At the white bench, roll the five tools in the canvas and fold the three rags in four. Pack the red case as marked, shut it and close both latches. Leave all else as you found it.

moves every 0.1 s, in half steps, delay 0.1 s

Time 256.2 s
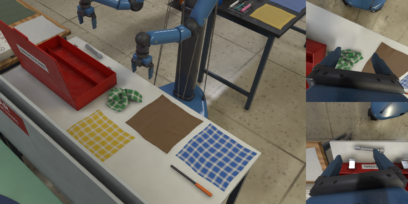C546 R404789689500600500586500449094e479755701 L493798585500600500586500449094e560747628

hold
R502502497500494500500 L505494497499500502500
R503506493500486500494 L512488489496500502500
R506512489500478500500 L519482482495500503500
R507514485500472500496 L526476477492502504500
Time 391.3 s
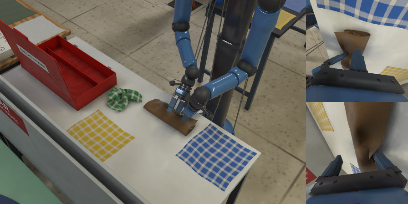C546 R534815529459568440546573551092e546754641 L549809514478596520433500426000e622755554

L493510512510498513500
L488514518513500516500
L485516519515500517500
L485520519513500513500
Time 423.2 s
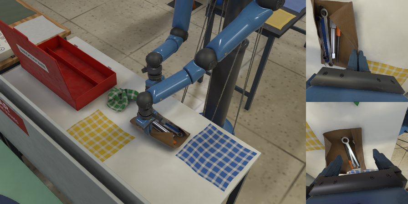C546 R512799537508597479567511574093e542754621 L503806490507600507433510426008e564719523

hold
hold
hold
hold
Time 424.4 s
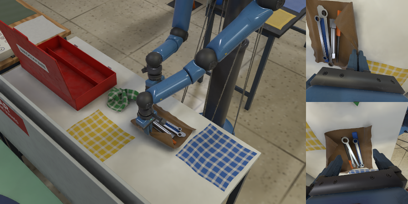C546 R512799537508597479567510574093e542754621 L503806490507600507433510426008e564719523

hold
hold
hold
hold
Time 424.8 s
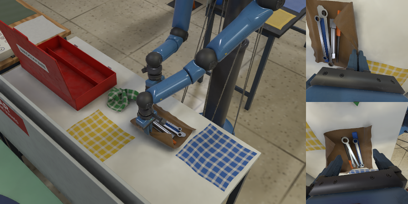C546 R512799537508597479567510574093e542754621 L503806491507600507433510426008e564719523

hold
hold
R505506491503500502500 L500500500502500501500
R511514480506500502500 L500502497
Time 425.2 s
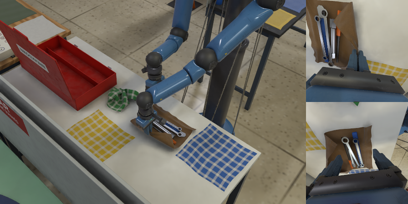C546 R512799537508598479567510574093e542754621 L503806491507600507433510426008e564719523

R512520472507500503500 L498502493500500503500
R515524466509500505500 L499504492502500504500
R517526463509500505500 L499504492502498504500
R516524464509502505500 L498504493
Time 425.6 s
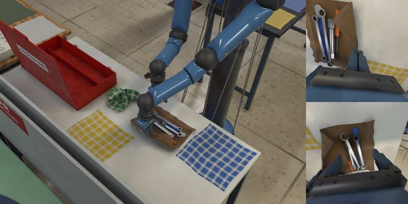C546 R515804530505599486566508574093e541753614 L502807489505600508433509426008e564718522

R517524465509502505500 L498504493500500503500
R516524464509500505500 L499504494502500504500
R516526464509500505500 L499504494
R516526467509500505500 L498502493500500503500
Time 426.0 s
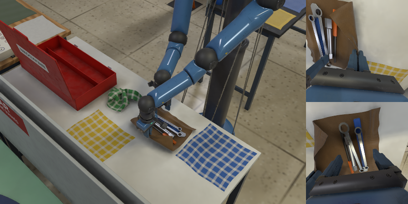C546 R519810522501600493567504574093e540751605 L502808488502600509433508426008e563716520

R512534476507500503500
R506542487 L501502498
R503544493502500501500
R502540494
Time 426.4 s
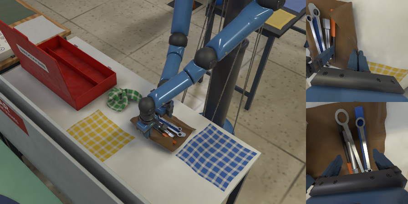C546 R521819517499600498567502574093e539748596 L502808487501600509433508426008e562714519

R502532497
R502524497500500500500
R501512498
hold
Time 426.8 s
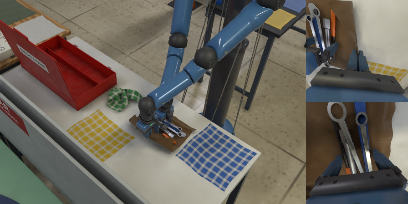C546 R522826516499600498567502575093e539746593 L502808487501600509433508426008e562714519

hold
hold
R500500500
hold
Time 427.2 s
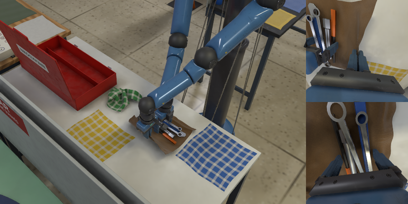C546 R522826516499600498567502575093e539746593 L502808487501600509433508426008e562714519

hold
hold
R498498499502500501497
R497498498502500501496
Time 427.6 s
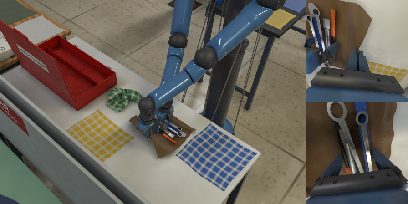C546 R521826516499600499567502575093e539746593 L502808487502600509433508426008e562714519

R498500496
hold
R497500498500500500496
R497500498
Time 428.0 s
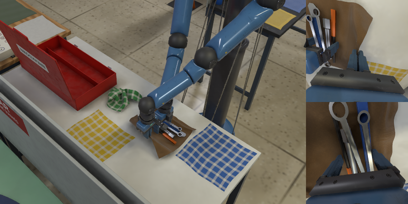C546 R521826516498600499567502575085e539746591 L502808487501600509433508426008e562714519

R497498498498500499496
R497498498
R495500496500500500496
R497500495
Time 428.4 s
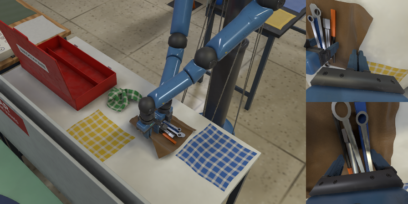C546 R520826515499600499567502575077e538745591 L502808487501600509433508426008e562714519

R498500496500500500496
R497500498
R497500498500500500496
R497500498
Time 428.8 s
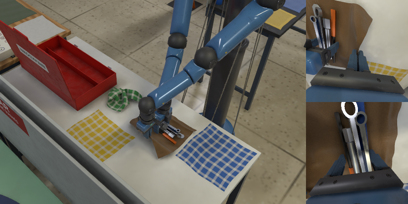C546 R520826514499600499567501575069e538745590 L502808487501600509433508426008e562714519

R497500498500502500496
R497498495
R497498495499500502496
hold
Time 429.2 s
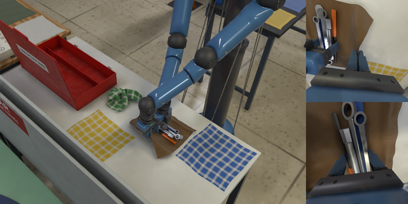C546 R519826513499600499567501574063e537744589 L502808487501600509433508426008e562714519

R500500500500500500496
R500500500
R500500500500500500496
hold
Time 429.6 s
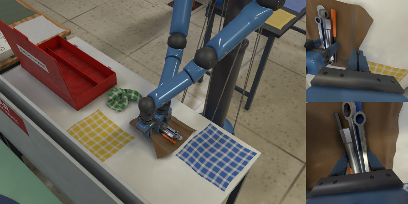C546 R519826513499600499567502574057e537744588 L502808487501600509433508426008e562714519

R500500500500500500495
hold
hold
hold
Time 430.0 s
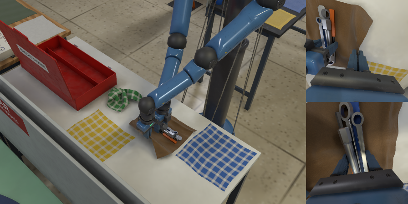C546 R519826513499600499567501574052e537744588 L502808487501600509433508426008e562714519

hold
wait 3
R500498500500500500516
hold
hold
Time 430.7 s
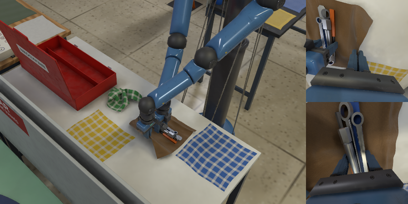C546 R519826513499600499567501574052e537744588 L502808487501600509433508426008e562714519

R500500500
hold
hold
R500484500
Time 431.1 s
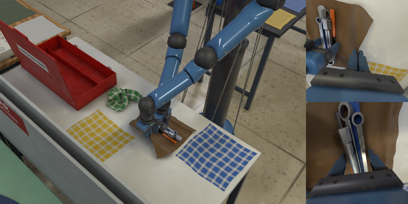C546 R519826513499600499567501574068e537744588 L502808487501600509433508426008e562714519

R502468501
R503456502
R503452505499498502495
R512462514491498505500
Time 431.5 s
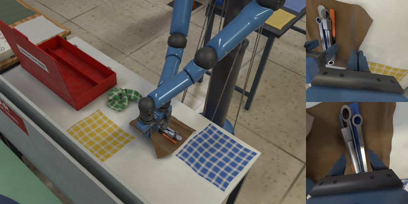C546 R519820513499600499567502574068e538745590 L502808487502600509433508426008e562714519

R523476523484500510489
R528486532480500515500
R531490535476498517485
R533492536475498516500
